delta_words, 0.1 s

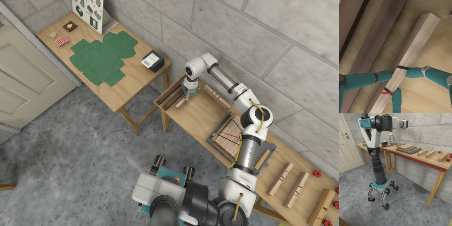R 117 922 480, 0 100 0, 71 0 -70, 25, tips 0 -12 199, 18 13 200, -18 13 200. Base. Head 20 69. Camera 1783, 0 93 36, 100 0 0

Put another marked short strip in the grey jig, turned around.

R right 0 close 15t500528488i489475493m510475493 B500500500
